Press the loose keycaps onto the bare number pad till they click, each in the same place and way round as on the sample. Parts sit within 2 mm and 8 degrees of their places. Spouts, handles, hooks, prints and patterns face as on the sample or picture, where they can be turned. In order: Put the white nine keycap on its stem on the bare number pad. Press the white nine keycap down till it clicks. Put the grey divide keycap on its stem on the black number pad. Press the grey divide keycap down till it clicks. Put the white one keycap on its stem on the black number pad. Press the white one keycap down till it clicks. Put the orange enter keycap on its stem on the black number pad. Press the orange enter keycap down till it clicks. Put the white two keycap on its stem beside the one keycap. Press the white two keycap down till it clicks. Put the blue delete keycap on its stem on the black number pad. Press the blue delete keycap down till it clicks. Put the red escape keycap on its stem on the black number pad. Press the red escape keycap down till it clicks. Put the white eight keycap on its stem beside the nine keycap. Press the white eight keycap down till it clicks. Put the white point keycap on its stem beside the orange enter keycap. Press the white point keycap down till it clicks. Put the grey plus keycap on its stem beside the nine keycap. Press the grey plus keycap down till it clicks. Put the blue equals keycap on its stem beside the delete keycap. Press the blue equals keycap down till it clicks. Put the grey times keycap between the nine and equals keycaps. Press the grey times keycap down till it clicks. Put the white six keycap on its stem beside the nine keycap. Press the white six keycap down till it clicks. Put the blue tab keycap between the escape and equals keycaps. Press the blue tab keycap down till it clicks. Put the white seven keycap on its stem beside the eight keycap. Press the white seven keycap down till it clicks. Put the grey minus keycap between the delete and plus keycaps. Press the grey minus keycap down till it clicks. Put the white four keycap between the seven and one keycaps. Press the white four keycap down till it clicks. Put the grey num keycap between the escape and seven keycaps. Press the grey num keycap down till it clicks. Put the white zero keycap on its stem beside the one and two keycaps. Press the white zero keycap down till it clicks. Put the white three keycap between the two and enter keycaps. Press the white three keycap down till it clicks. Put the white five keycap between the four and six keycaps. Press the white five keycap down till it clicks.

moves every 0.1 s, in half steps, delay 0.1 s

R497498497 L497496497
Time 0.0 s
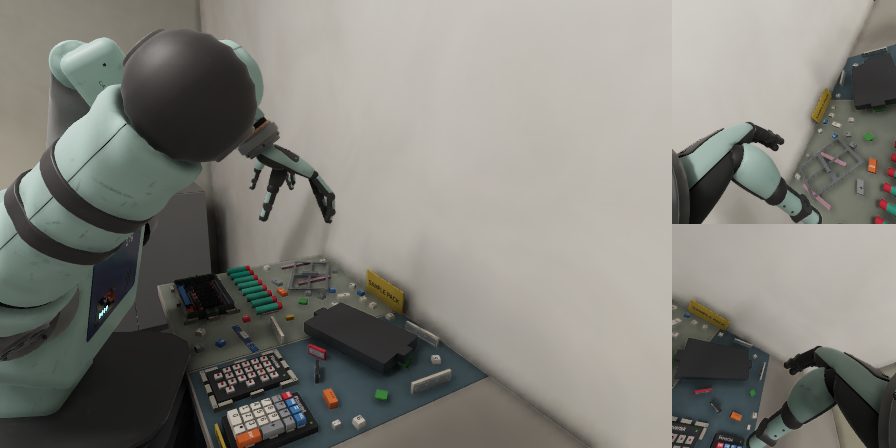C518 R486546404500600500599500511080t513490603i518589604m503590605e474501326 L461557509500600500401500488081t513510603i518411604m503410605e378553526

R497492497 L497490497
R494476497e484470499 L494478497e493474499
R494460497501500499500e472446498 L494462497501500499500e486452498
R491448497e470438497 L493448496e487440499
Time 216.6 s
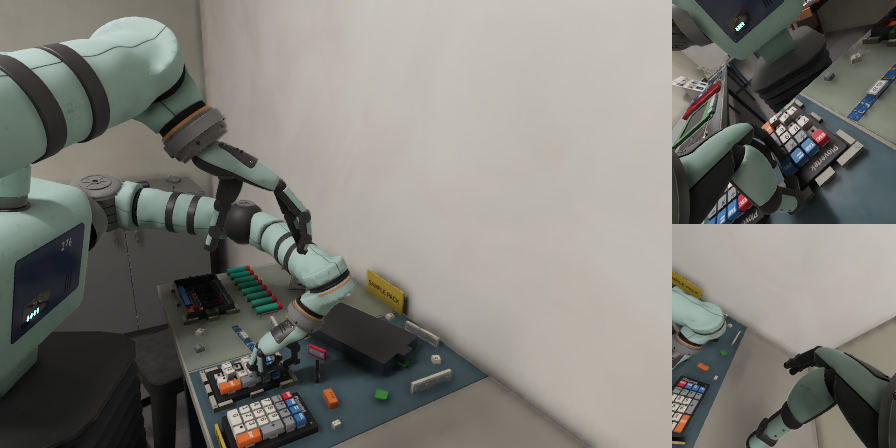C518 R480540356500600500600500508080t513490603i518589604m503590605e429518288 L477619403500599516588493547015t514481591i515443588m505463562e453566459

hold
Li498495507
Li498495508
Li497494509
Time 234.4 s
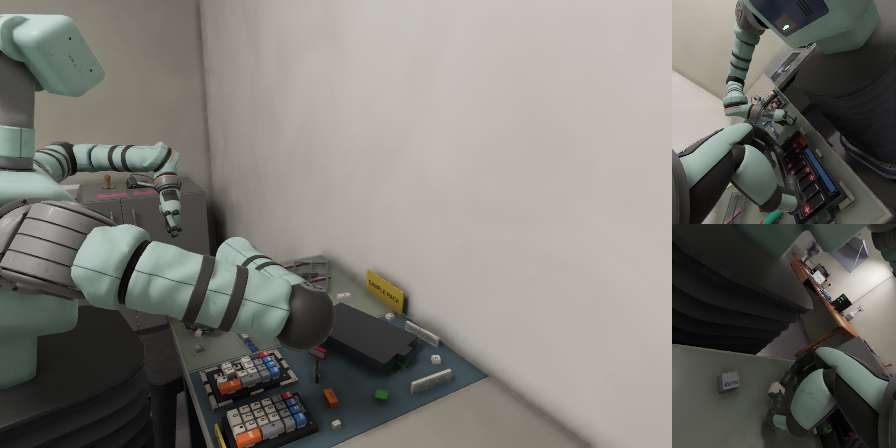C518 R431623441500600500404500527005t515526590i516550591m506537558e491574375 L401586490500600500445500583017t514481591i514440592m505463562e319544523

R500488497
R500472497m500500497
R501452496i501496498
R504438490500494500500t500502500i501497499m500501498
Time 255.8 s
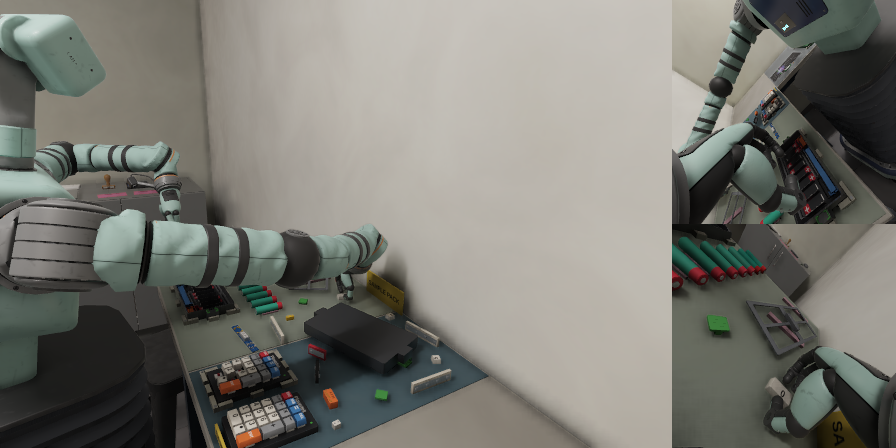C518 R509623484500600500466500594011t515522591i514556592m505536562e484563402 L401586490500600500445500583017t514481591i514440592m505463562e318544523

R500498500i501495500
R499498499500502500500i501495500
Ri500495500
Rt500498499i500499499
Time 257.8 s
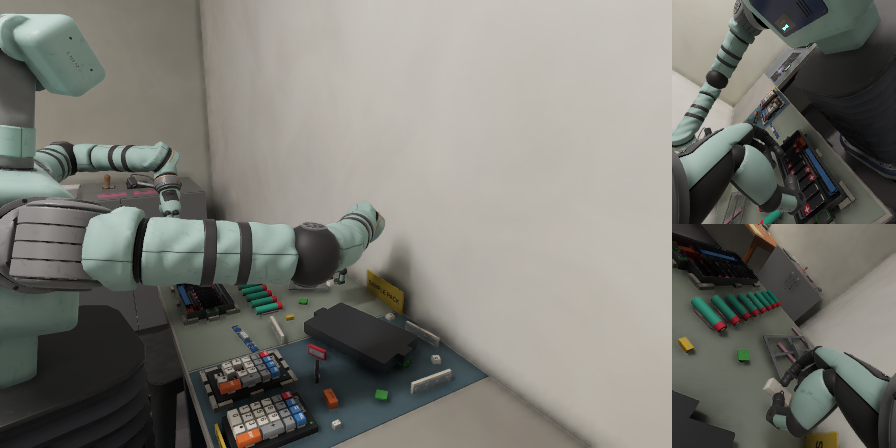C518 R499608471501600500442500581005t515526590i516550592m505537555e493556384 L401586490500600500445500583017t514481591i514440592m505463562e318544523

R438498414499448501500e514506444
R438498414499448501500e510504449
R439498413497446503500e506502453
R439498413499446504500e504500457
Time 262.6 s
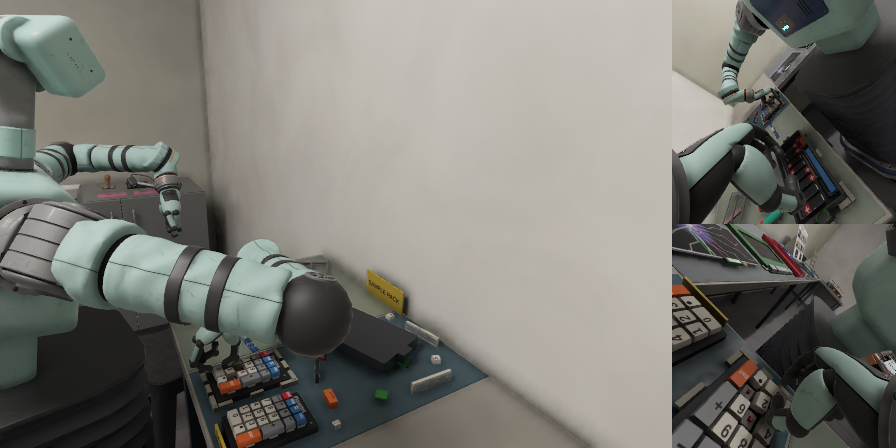C518 R451617403502600499412501452010t515523591i515553592m505537555e495559351 L401586490500600500445500583017t514481591i514440592m505463562e319545523

R519496509493500487500i499503499m500500505
R519498512491500483500
R513502510492498485500
R506504503
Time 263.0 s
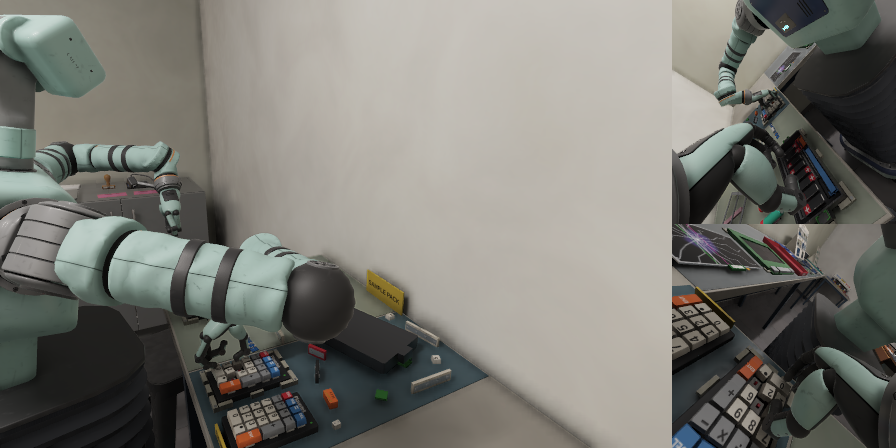C518 R455617405513599493413508451017t514519591i514560591m505536562e496557358 L401586490500600500445500583017t514481591i514440592m505463562e319545523

R503510500500500497500
R501516499
R501516499501500499500
R503520500i500500502
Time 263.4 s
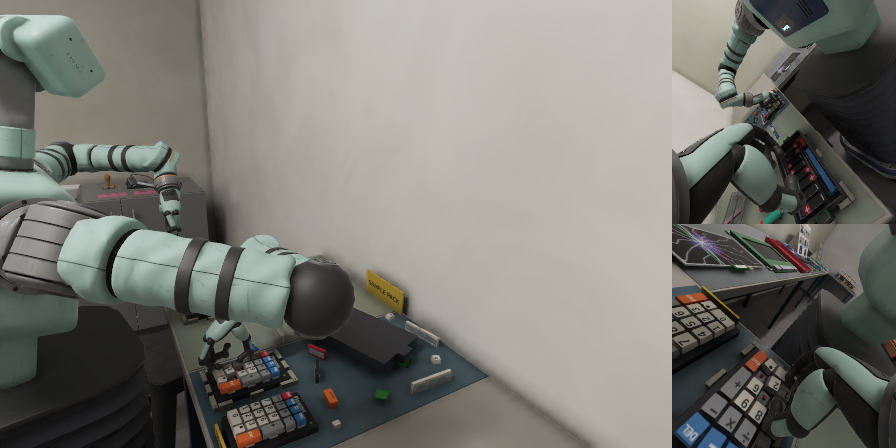C518 R456619405515599493413509451016t514519591i514559589m505537562e496558358 L401586489500600500445500583017t514481591i514440592m505463562e319545523

R506522500501500496500i499501504
R506522500
Ri498502506
Ri498502507
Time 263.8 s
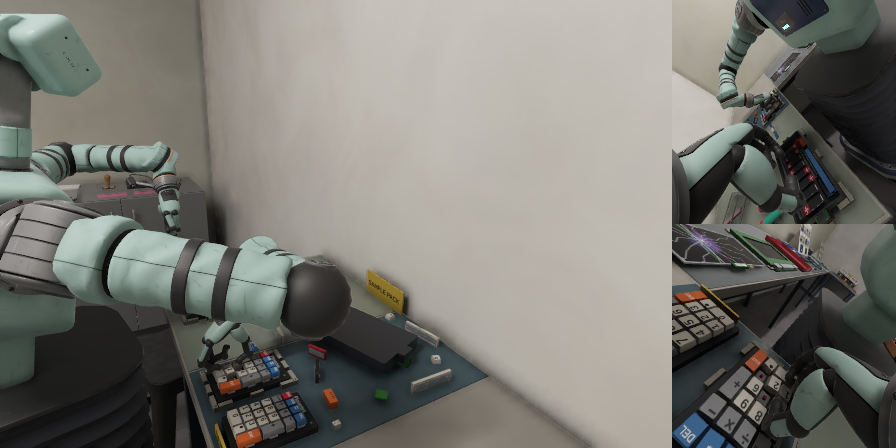C518 R455619405516598493414510451016t514519590i515558588m505537562e496559358 L400586489501600500445500583017t514481591i514440592m505463562e319545523

Rt499501501i498503507
Ri498503508
Ri497504508
Ri497505508
Ri497506508
Ri497506508
Ri497507508
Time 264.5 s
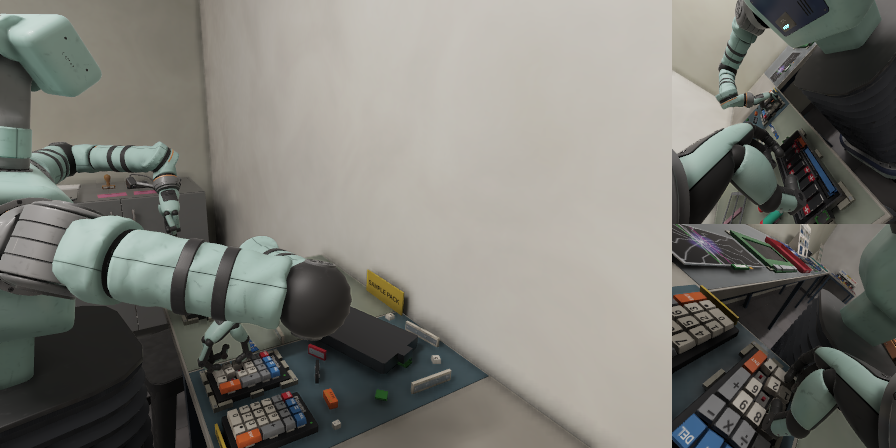C518 R455619405515599492414509450015t514520591i515557590m505537562e496558359 L400586489501600500445500583017t514481591i514440592m505463562e319545523

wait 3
Rt500499500
Ri497508508
Ri496508508
hold
Ri496509508
hold
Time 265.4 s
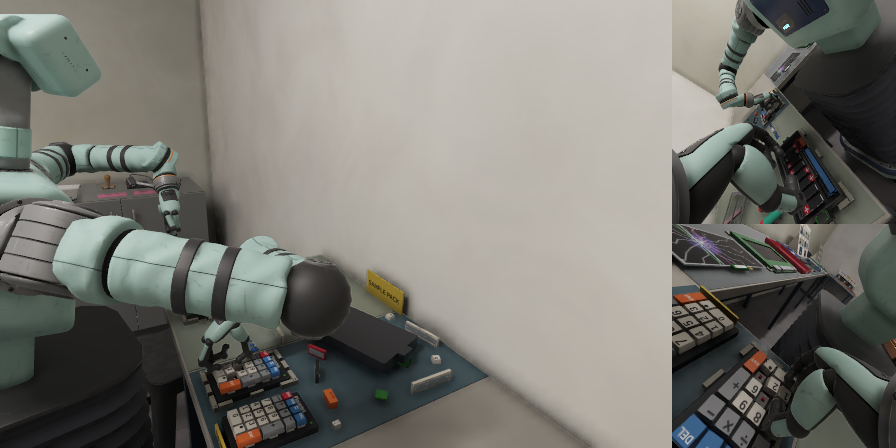C518 R455619405515599492414509450015t514519591i515557590m505537562e496558359 L400586489501600500445500583017t514481591i514440592m505463562e319545523

hold
Ri496510508
hold
Ri496510507
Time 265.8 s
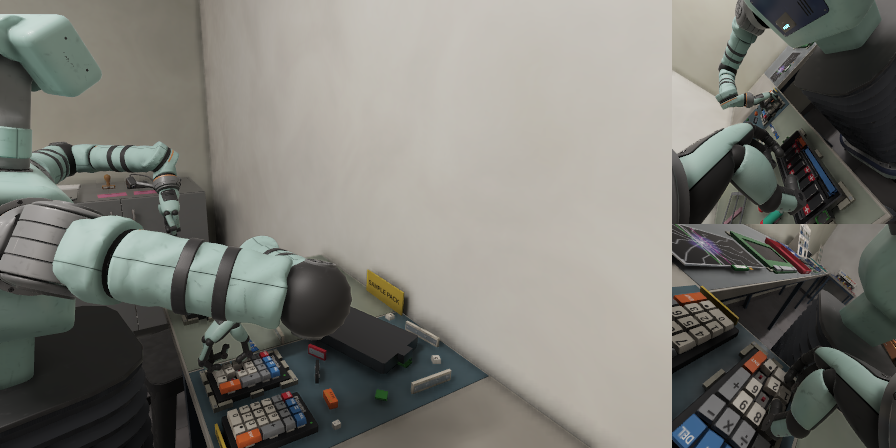C518 R455619405515599492414509450016t514519591i514557590m505537562e496558359 L400586489501600500445500583017t514481591i514440592m505463562e319545523

Ri496511507
hold
hold
hold
hold
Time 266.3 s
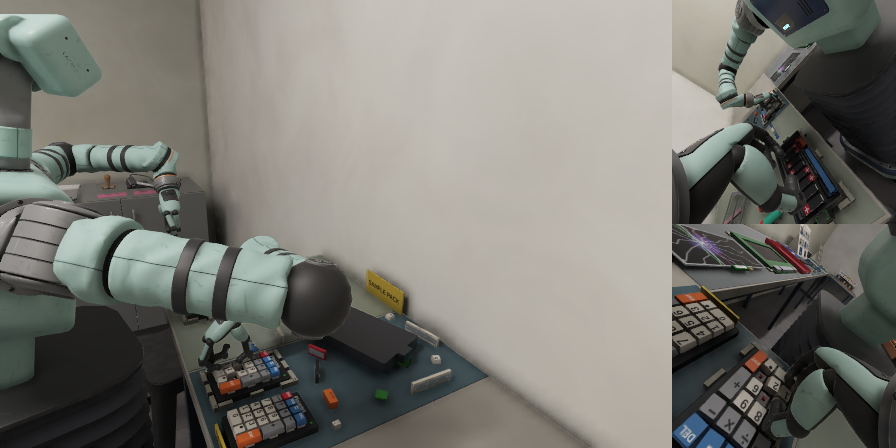C518 R455619405514599492414509450016t514519591i514558590m505537562e496558359 L401586489501600500445500583017t514481591i514440592m505463562e319545523

hold
Ri496511507
hold
hold
hold
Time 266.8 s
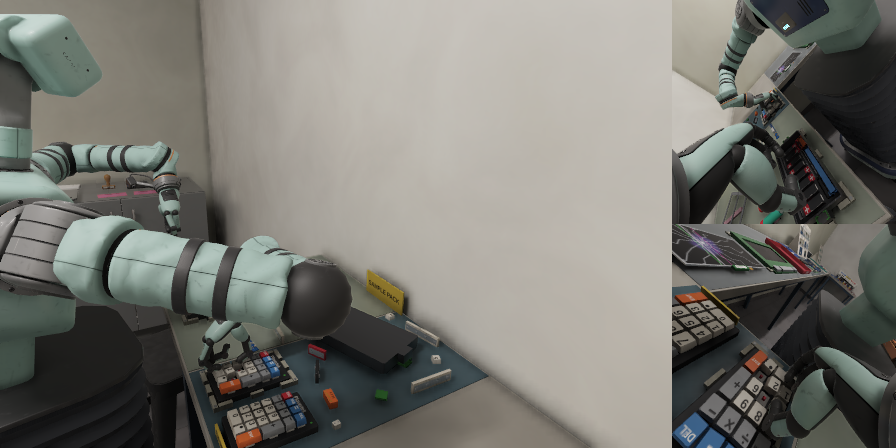C518 R456619405514599492414509450016t514519591i514558590m505537562e496558359 L401586489501600500445500583017t514481591i514440592m505463562e319545523

hold
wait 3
R506510500t500502500i497506506
R506492500t500503499i499501502
R504462498t501510497i501492498m500500499
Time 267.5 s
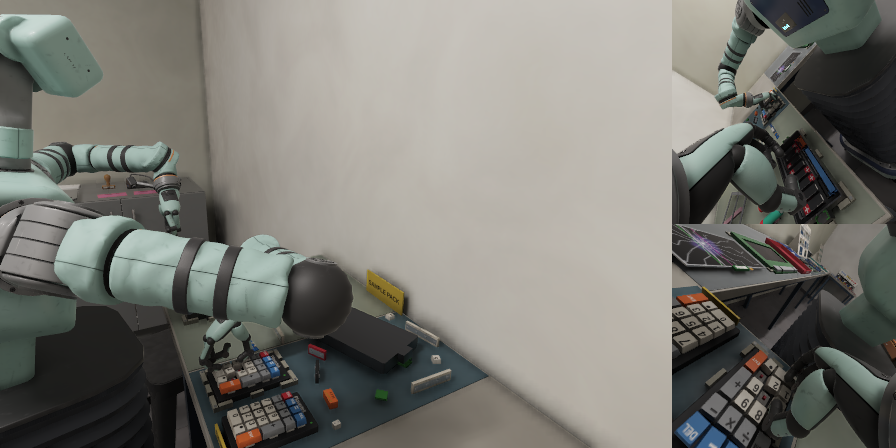C518 R456618406515599492414509450016t514519591i514560592m505537562e496558359 L401586490500600500445500583017t514481591i514440592m505463562e319545523

R503436500503504497500t502516494i504482491m500500497
R513434510503510500500t502519492i504481489
R530448520504518504500t500495502i499504502m500500502
R555468535507528507500m500500503
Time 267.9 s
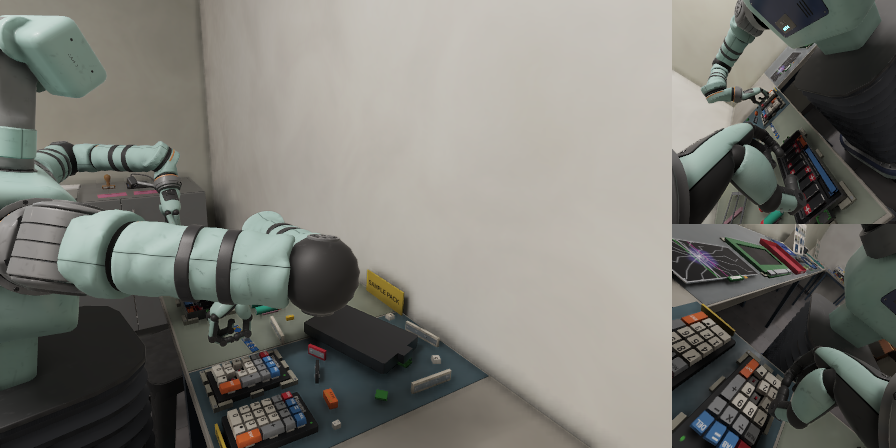C518 R459606408515599493411511455000t515534585i517545585m505537559e497550357 L401586489500600500445500583017t514481591i514440592m505463562e319544523

R575486549510538507500m500500502
R586496554513544507500m500500501
R589498557514546505500
R587500557514546502500
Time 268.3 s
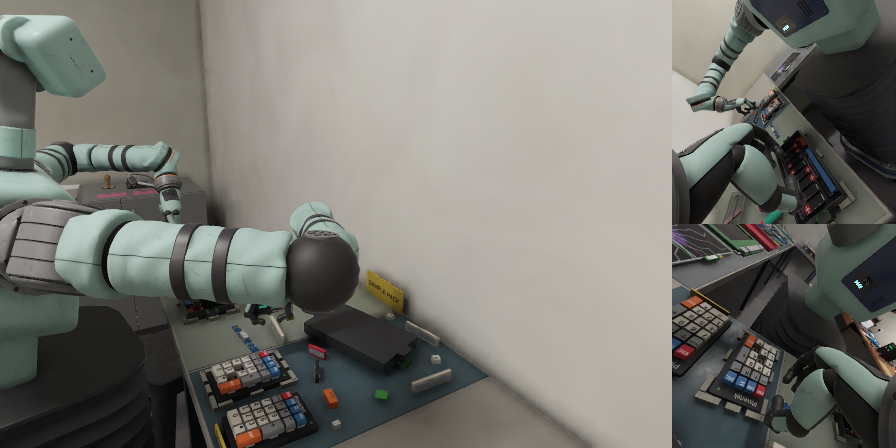C518 R478603420507600499401507489011t515523590i514556591m505536562e497548355 L401586490500600500445500583017t514481591i514440592m505463562e319544523

R587500557516548501500
R588500558517548500500
R587500560516546498500e499512524
R585500558516546498500e501510531
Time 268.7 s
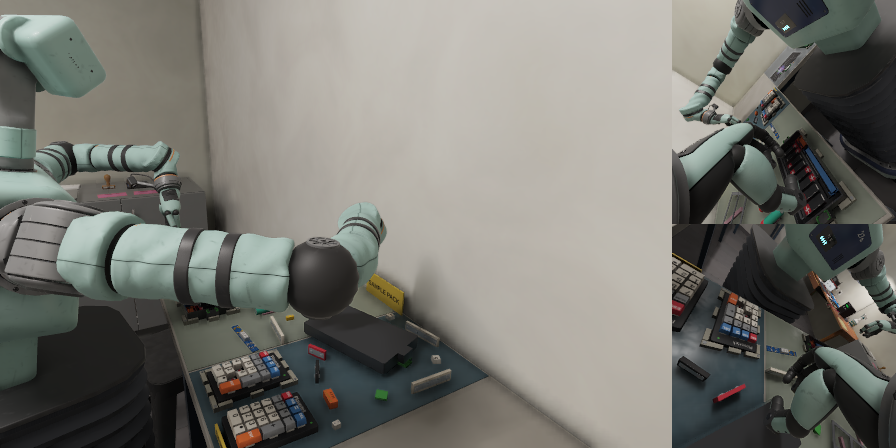C518 R495603432506600506402505521011t515522590i514556591m505536563e497551357 L401586489500600500445500583017t514481591i514440592m505463562e319544523

R587500557515548495500e500514533
R587500560517548494500e498516537
R587500560515548492500
R585508558514548491500
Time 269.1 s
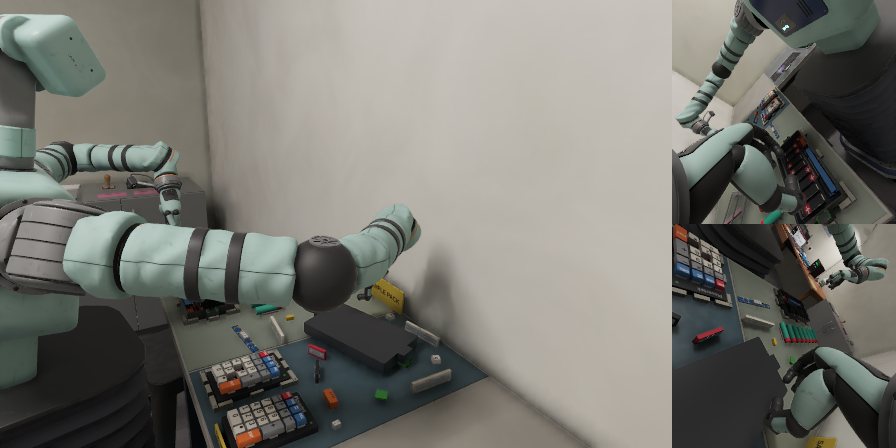C518 R518603447513598514419502559011t515522590i514556591m505536563e496554367 L401586489500600500445500583017t514481591i514440592m505463562e319544523

R581520557515546490500
R569538552512540490500
R555554541508532491500
R535562524507520493500
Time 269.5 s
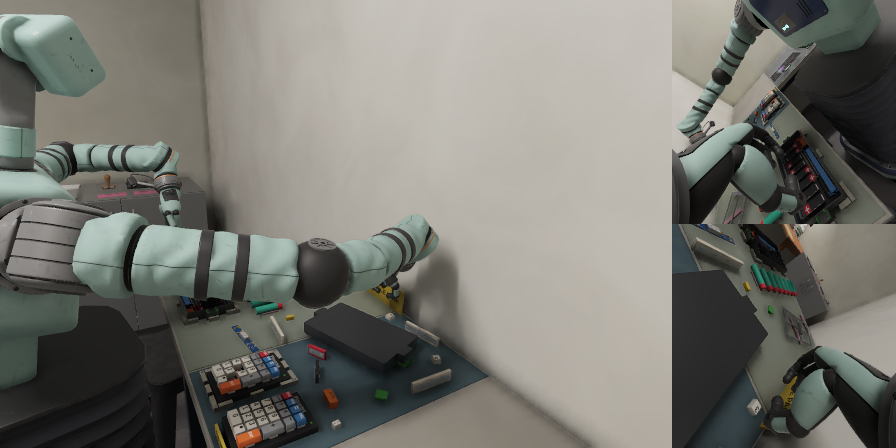C518 R533610458522596517438500578011t515522590i514556591m505536563e495558376 L401586489500600500445500583017t514481591i514440592m505463562e319544523

R514560511504510496500
R504548504
R499534499500502497500
R497518497
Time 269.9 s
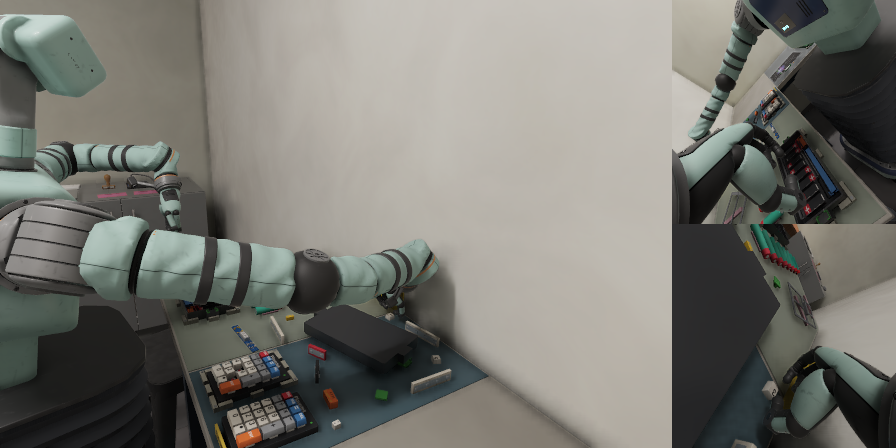C518 R537622461525595517444500583011t515522590i514556591m505536563e491565384 L401586490500600500445500583017t514481591i514440592m505463562e318544523

R497506497
hold
hold
hold
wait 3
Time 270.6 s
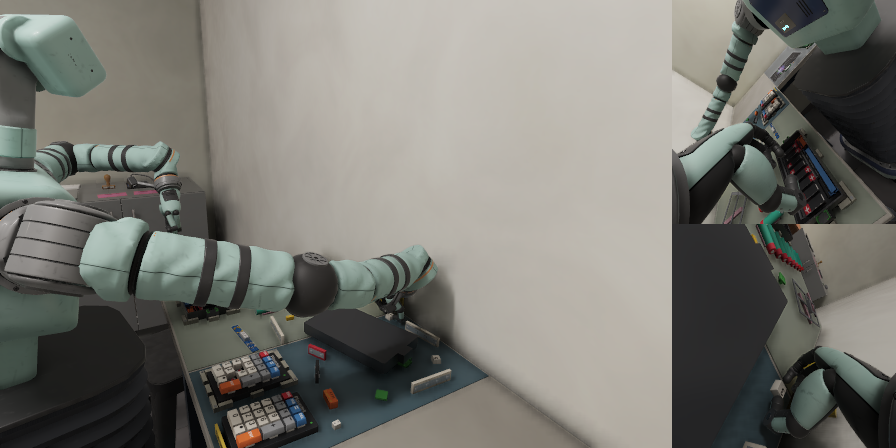C518 R537624461526595517444500583011t515522590i514556591m505536563e491566384 L401586490500600500445500583017t514481591i514440592m505463562e318544523

R494496497
hold
R497496497
hold
Rt500503500i500497500
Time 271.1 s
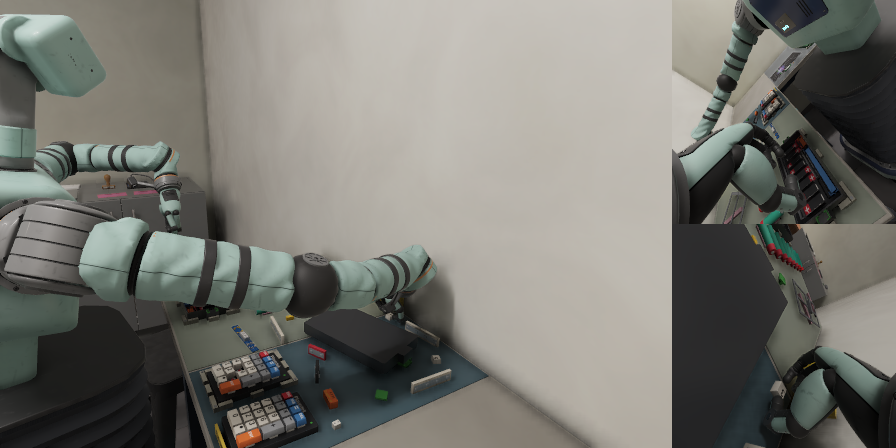C518 R536623460526595517444500583011t515522590i514556591m505536563e491566384 L401586489500600500445500583017t514481591i514440592m505463562e318544523

R496498499500498500500t500505500i500495500
hold
Ri501495500
Ri501495500
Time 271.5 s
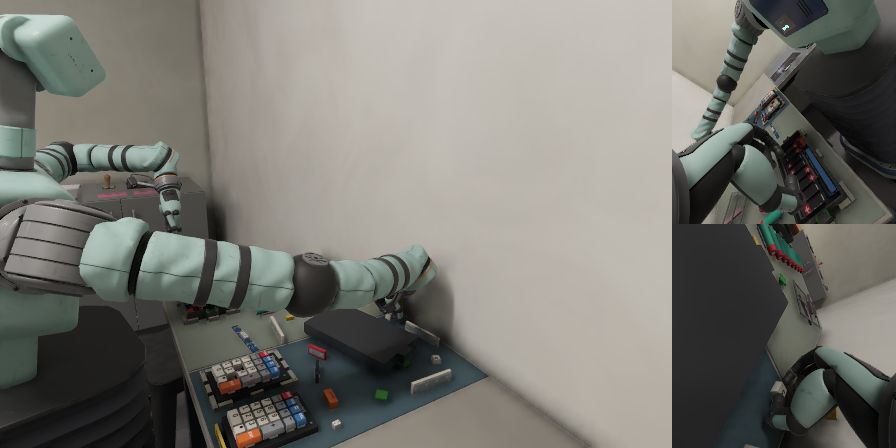C518 R536624461525595517443500582005t515526590i515552592m505536563e491566384 L401586490500600500445500583017t514481591i514440592m505463562e318544523

Rt500498499i500499499m500500499
R497498497t500501499i500497498m500500498
Rt500502498i500498498m500500497
Rt501504499i501497499m500500497
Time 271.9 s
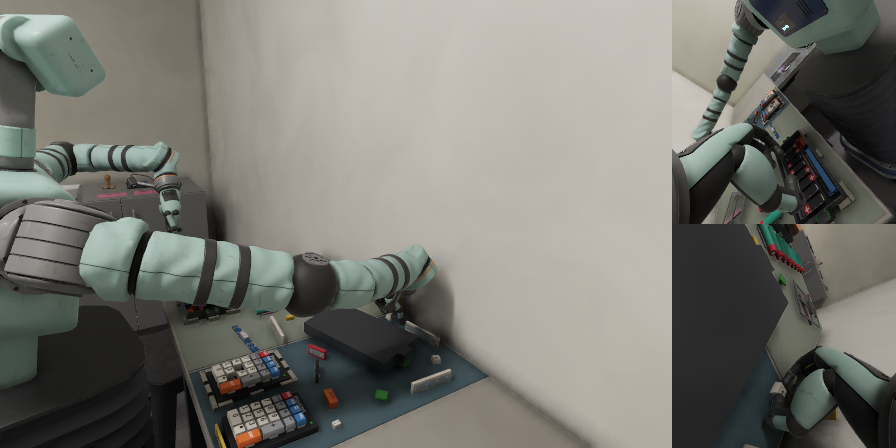C518 R536624461525595517443500582005t514525590i515550591m505536561e491566384 L401586490500600500445500583017t514481591i514440592m505463562e318544523

Rm500500497
Rm500500497
Ri500496499
R497494497t500504499m500500497
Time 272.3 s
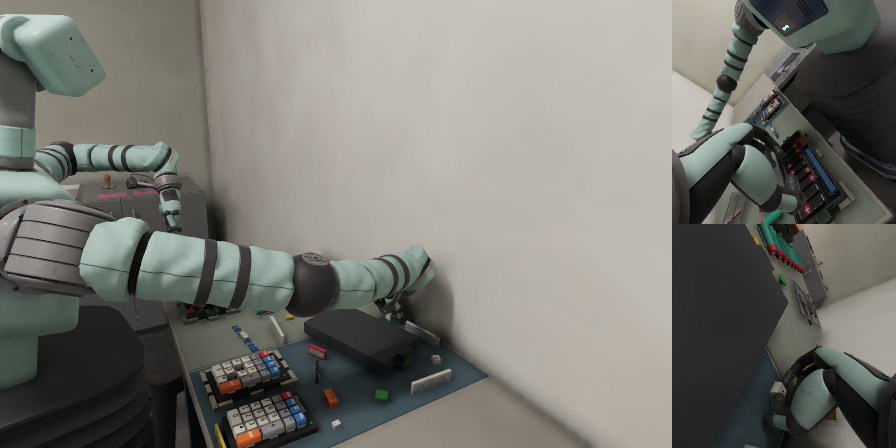C518 R536624461525595517443500582005t515526590i516550591m505536558e491566384 L401586490500600500445500583017t514481591i514440592m505463562e318544523

R497482497
R497466497500498500500
R494442495e512468484
R487424488500494500500e518458470
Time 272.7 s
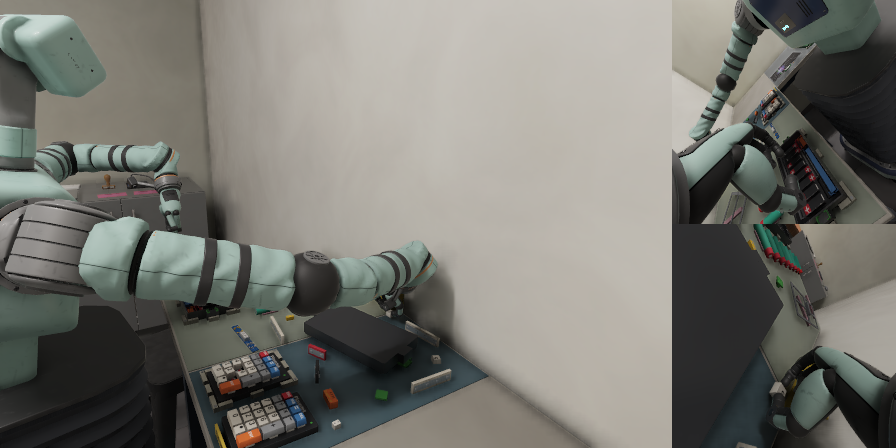C518 R536619461525595517442500582005t515526590i515550592m505537555e493562381 L401586490500600500445500583017t514481591i514440592m505463562e318544523

R470426474500484500500t501504498m500501499e516464457
R452440460501474501500
R433462445501466501500
R422482434499458501500
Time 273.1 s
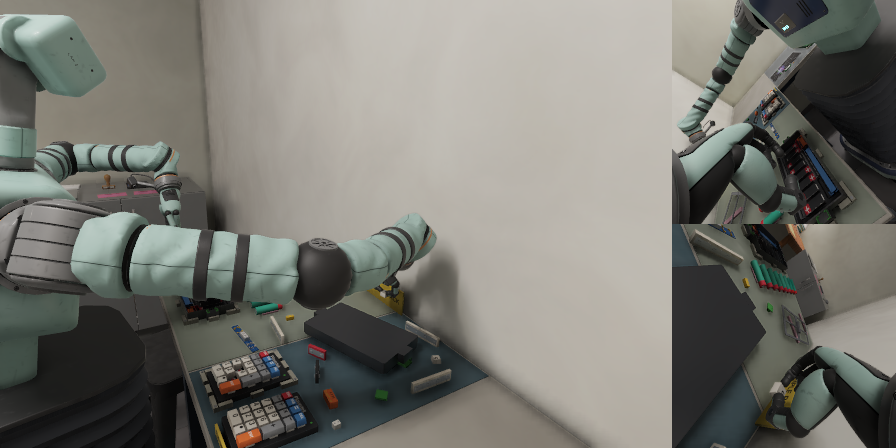C518 R528605454523595521431500573005t515526590i515550592m505537554e496556367 L401586490500600500445500583017t514481591i514440592m505463562e318544523

R419490432499454501500
R416496432500454503500e498494441
R416500432500454503500e496492446
R416500432499452501500
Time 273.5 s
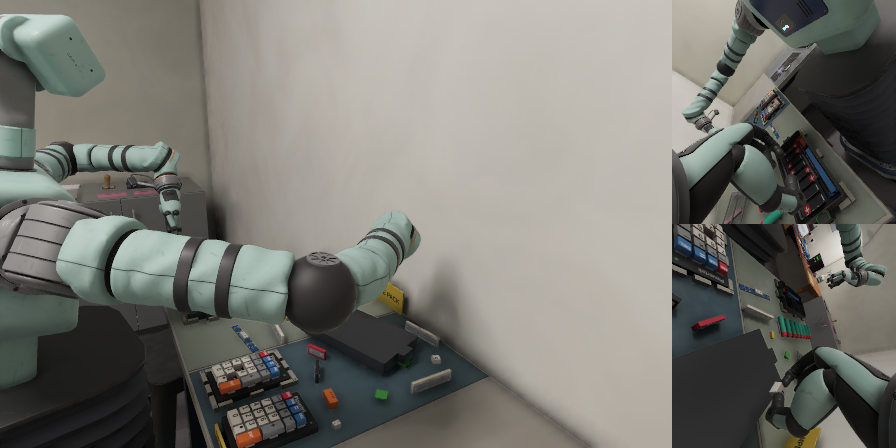C518 R512603442516595527413501550005t515526590i515550592m505537554e496555355 L401586489500600500445500583017t514481591i514440592m505463562e319544523

R415498433500452503500
R416500432500454503500
R417498433499454501500
R416498434499454501500
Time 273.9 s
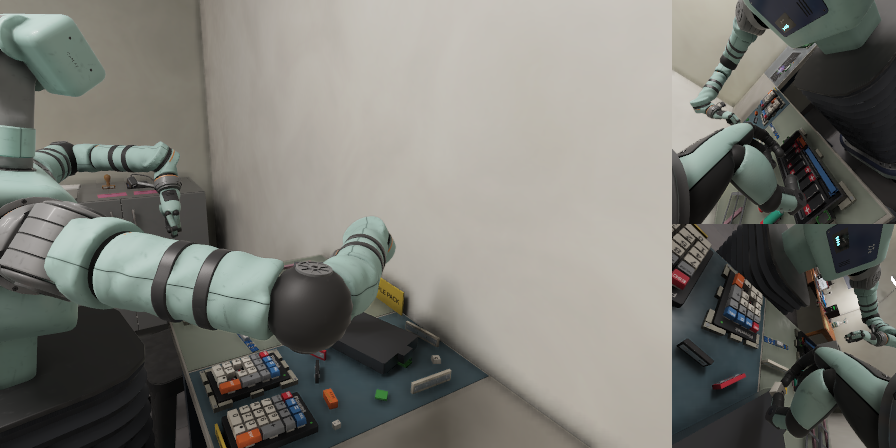C518 R491603425505595531401501513005t515526590i515550592m505537554e493552341 L401586489500600500445500583017t514481591i514440592m505463562e319544523

R416498434499452501500e492484471
R417498433499452501500
R417498433499454504500
R420502436500456503500
